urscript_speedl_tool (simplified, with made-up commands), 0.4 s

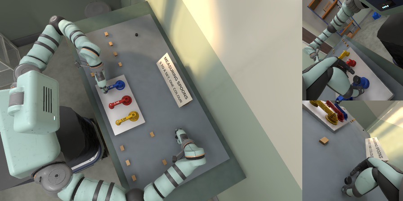R 202 873 75, 0 100 0, -17 0 99, 19, tips 13 17 104, 13 61 105, 5 36 63. L -182 826 317, 1 100 -2, -42 2 91, 24, tips 12 -14 104, 13 -65 105, 5 -37 58. Base. Camera 898, 7 95 29, 100 -8 0

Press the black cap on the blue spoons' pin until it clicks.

right: speedl(in_tool([0.000, 0.000, 0.000, 0.00, 0.00, 0.00]), a=5)
right: rq_move(197)
right: set_thumb([0.000, 0.000, 0.000])
right: set_index([0.000, 0.000, 0.000])
right: set_middle([0.000, 0.000, 0.000])
left: speedl(in_tool([0.000, -0.001, -0.016, 0.00, 0.00, 0.00]), a=5)
left: rq_move(175)
left: set_thumb([0.000, 0.000, 0.000])
left: set_index([0.000, 0.000, 0.000])
left: set_middle([0.000, 0.002, 0.004])
set_base([0.000, 0.000, 0.000])
